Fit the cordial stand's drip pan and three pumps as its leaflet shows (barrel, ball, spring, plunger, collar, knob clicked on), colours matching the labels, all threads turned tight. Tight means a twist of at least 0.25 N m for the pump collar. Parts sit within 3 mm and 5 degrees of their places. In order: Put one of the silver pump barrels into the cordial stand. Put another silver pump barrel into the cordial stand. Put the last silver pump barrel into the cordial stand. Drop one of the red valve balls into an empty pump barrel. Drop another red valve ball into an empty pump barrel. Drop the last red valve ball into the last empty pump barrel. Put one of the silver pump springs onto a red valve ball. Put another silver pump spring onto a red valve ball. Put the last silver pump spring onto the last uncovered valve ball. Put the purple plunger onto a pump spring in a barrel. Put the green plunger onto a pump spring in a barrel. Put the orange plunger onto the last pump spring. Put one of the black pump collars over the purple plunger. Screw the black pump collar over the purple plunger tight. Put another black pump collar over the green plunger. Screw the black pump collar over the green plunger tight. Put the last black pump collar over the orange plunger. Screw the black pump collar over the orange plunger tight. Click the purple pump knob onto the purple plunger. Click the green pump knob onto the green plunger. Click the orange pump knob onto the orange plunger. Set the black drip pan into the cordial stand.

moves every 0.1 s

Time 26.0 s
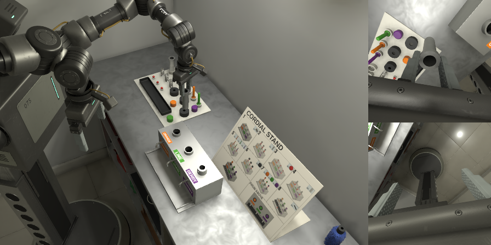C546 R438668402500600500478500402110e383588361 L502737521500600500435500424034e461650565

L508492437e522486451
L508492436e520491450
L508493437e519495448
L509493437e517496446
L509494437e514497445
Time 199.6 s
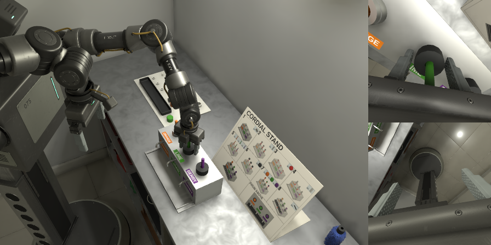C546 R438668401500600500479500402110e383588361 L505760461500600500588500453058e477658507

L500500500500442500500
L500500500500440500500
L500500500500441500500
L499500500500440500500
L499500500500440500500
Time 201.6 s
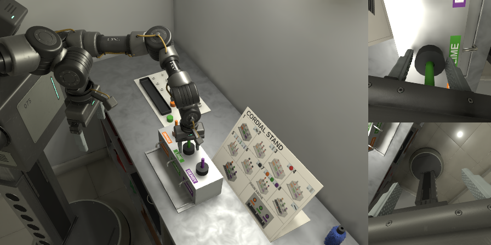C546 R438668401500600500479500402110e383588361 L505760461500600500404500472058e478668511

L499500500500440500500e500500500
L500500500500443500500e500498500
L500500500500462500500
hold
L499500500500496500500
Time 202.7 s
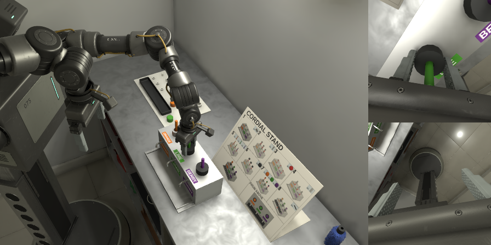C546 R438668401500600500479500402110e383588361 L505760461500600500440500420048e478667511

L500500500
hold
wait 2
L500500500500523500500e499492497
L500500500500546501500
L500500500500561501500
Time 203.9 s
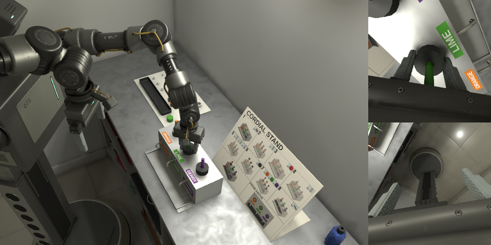C546 R438668402500600500479500402110e383588361 L505760461500600500411500546048e477660508

L500500500500563500500e500500499
L500500500500563500500e500500499
L500500500500563500500e500500498
L500500500501563500500e500501497
L500500500501563500500e500501500
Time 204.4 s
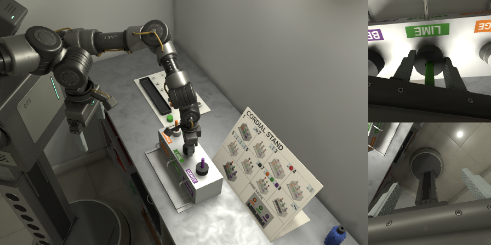C546 R438668401500600500478500402110e383588361 L505760461500600500493500600048e477659508

L500500500501563500500e500501499
L500500500500564500500e500500499
L500500500500563500500e500500499
L500500500500563500500
L500500500500563500500e500500499
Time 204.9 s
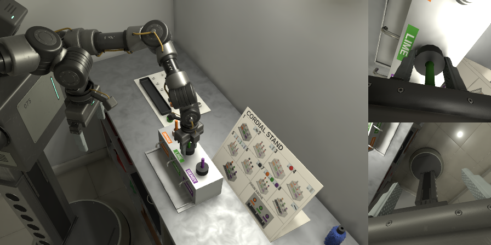C546 R438668401500600500479500402110e383588361 L505760461500600500583500556048e477659508

L500500500500563500500e500500499
L500500500500562500500e500501501
L500500500500563499500e500501501
L500500500500563499500e500500501
L500500500500564500500e500500500
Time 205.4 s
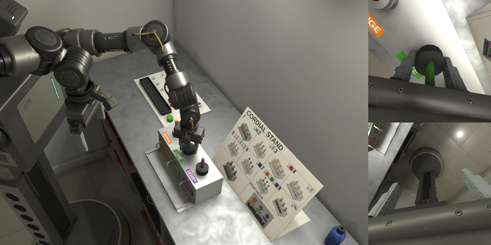C546 R438668401500600500478500402110e383588361 L505760461500600500591500459048e477659507

L500500500500560500500
L500500500500541500500
hold
hold
hold
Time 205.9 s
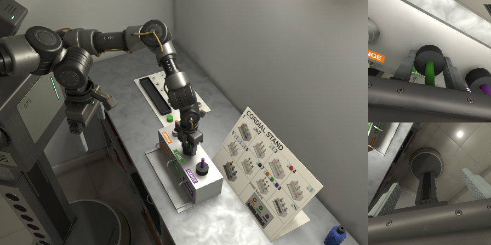C546 R438668401500600500479500402110e383588361 L505760461500600500564500423048e477658506

L500500500500502500512
hold
hold
hold
hold
hold
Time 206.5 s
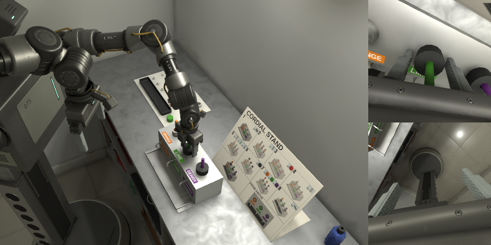C546 R438668401500600500479500402110e383588361 L505760461500600500563500422060e477658506

L500500500500477500500
L500500500500454500500
L500500500500439500500
L500500500500437500500
L499500501500437500500
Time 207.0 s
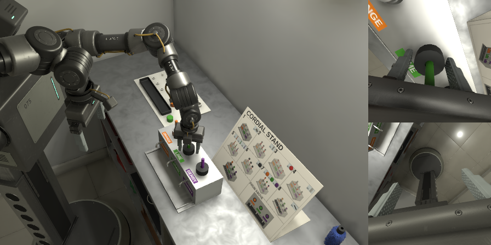C546 R438668402500600500479500402110e383588361 L505760461500600500599500489060e478663509

L500500501500437499500
L500500500500437499500
L500498499500440500500e501508503
L500489500500459500500e499491500
L500476500
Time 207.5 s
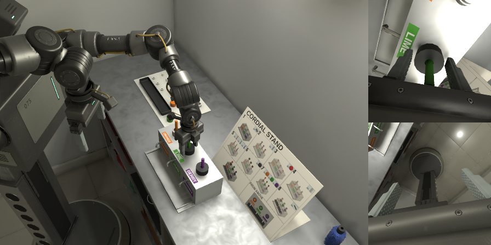C546 R438668402500600500479500402110e383588361 L505758461500600500573500569060e478667511

L499463500500496500500
L499455501e495465502
L499457505500498500500e493462505
L500465514500496500500e494470512
L500478531500490500500
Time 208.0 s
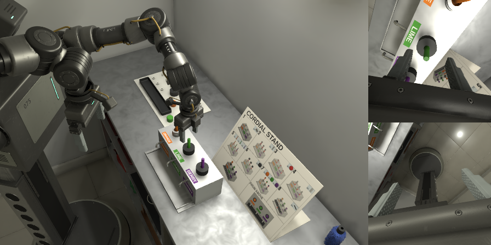C546 R438668401500600500479500402110e383588361 L505740464501600500569500572060e476652514

L500488547500485501500e495488542
L499500560500480501500e493491550
L498507563500479500500
L496513564500478500500
L495515564500478500500
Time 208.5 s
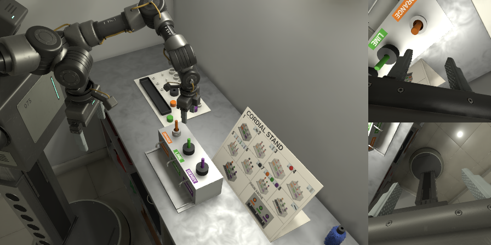C546 R438668402500600500479500402110e383588361 L504741492500600500542500591060e473649537

L494518563500478501500
L494519562500479500500
L493520562501479500500
L492521561501479500500
L490522561500479500500
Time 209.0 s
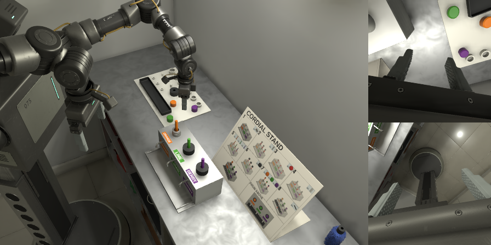C546 R438668402500600500479500402110e383588361 L501751522500600500508500600060e465657562

L490522561500479500500
L489523560500479500500
L489523560501479500500
L488524559500479500500
L487524559500480500500
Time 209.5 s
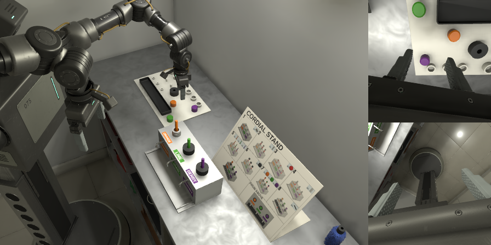C546 R438668402500600500479500402110e383588361 L496762550500600499474500596060e453666581

L486525559500480500500
L485525558501480500500
L484526557501480500500
L484526554500481500500
L487522544500485500500
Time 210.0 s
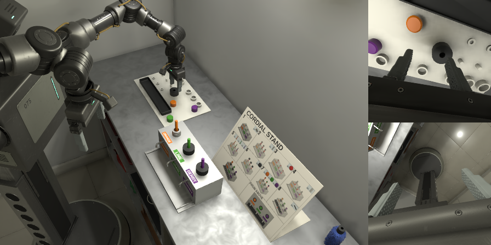C546 R438668402500600500479500402110e383588361 L489774577500600499445500583060e440674592

L491516531500489499500
L495509517501494499500
R500500499
hold
hold
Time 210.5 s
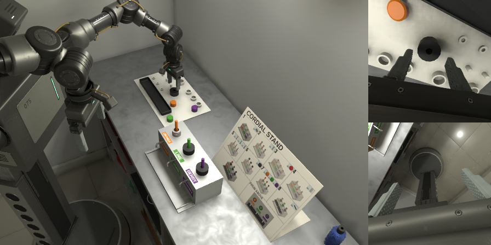C546 R438668402500600500479500402110e383588361 L488777583500600500438500579060e437676595

hold
hold
L500510500
L501520500
L500528500
L501527499
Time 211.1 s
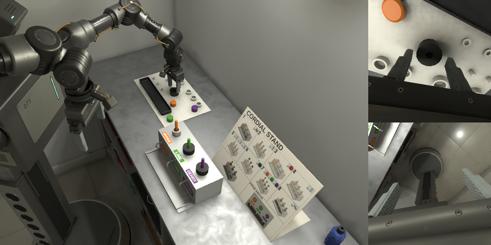C546 R438668402500600500479500402110e383588361 L488784583500600500439500579060e439679593

L500521500
L500513500
hold
hold
hold
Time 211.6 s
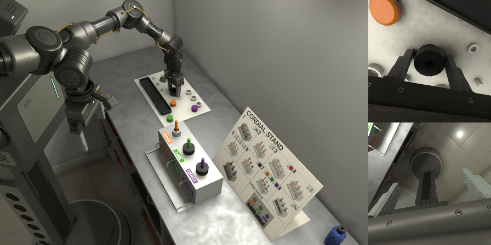C546 R438668402500600500479500402110e383588361 L488790583500600500439500579060e440682592

L500500500500500500475
hold
hold
hold
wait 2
L500490499500499500500
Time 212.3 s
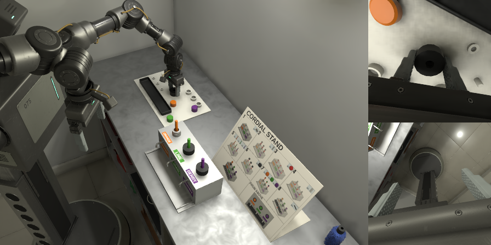C546 R438668402500600500479500402110e383588361 L488790583500600500439500579048e440682592

L501479496500498500500
L506467486500493500500
L509462474500487500500
L512463466500482501500
L513467462500480501500
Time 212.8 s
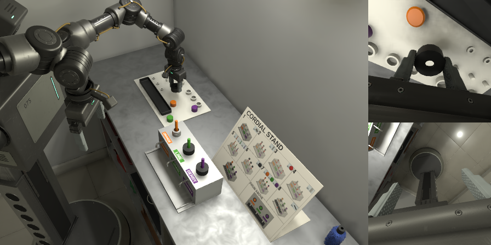C546 R438668402500600500479500402110e383588361 L491776576501600500427500569048e440676592

L513472460500479501500
L512475461500479500500e517488486
L511476460500479500500
L509477460499479500500
L509478460499478500500
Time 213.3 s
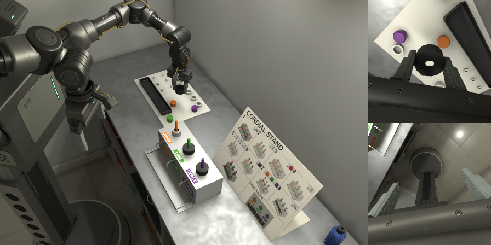C546 R438668402500600500478500402110e383588361 L496763557500600500408500540048e448671586

L508479460500479500500e518488482
L508480459500479500500e520483478
L507481460500479501500e520479476
L506481459500478501500e520480474
L505481459500478500500e518484475
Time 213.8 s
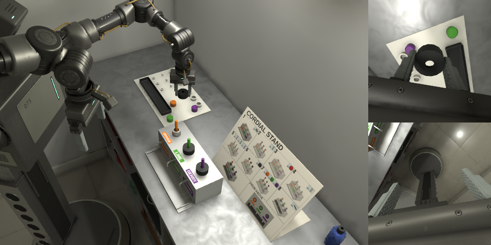C546 R438668402500600500478500402110e383588361 L500754538500600500400500506048e457664575

L504482459500479500500e517481473
L503483459500479500500e516481472
L503483459500479500500
L502483459500478500500e514486472
L501483458499479500500e513485471
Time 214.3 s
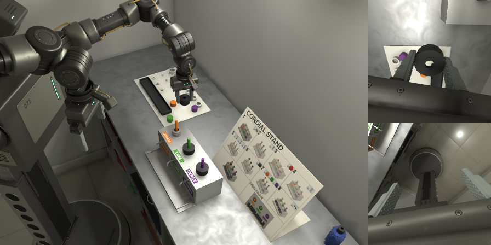C546 R438668402500600500479500402110e383588361 L501746518500600501404500471048e465656562

L500484458499479500500e512485470
L499486458500479500500e512487468
L499486458500478500500e510484467
L498487459500479500500e509485467
L497489461499480500500e508490470
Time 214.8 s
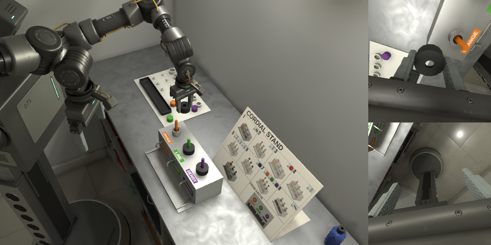C546 R438668402500600500479500402110e383588361 L501739499500600500420500440048e470649547

L497494468499484500500
L498498477500488500500
L499500488
hold
L500500500499500500500
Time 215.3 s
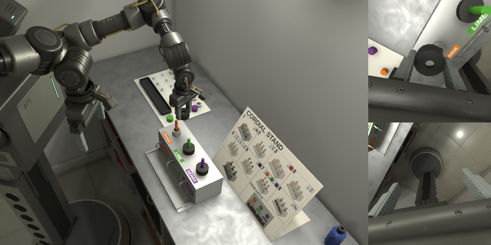C546 R438668401500600500479500402110e383588361 L500738489500600500432500427048e472648539

hold
hold
L492502497
L485504494
L480505493
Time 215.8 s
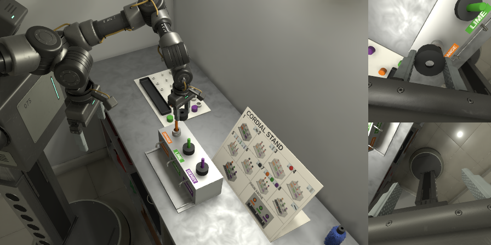C546 R438668402500600500479500402110e383588361 L497738488500600500432500427048e472649540

L482505494
L488507496
L494510498
L499514499
L500518500
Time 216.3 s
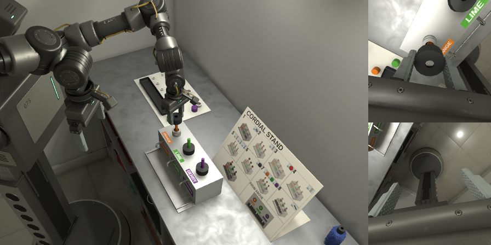C546 R438668402500600500479500402110e383588361 L492742486500600500432500427048e473652540

L500524500
L500528500
L500525500e504514495
L500519500
L500512500
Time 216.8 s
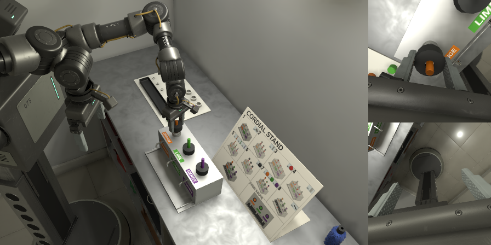C546 R438668402500600500479500402110e383588361 L493754486500600500431500427048e475658538

L499511500
L500510500
L500510500
L500506500
hold
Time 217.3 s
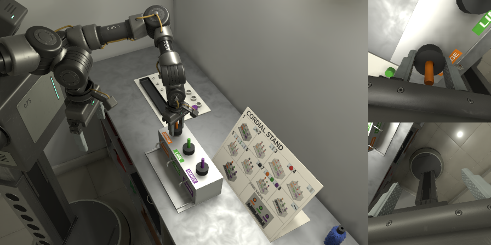C546 R438668401500600500479500402110e383588361 L492758486500600500432500427048e475661538

hold
hold
L500502500500521500500
L500502500500543500500e500493496
L500502500500558500500
L500502500500560500500
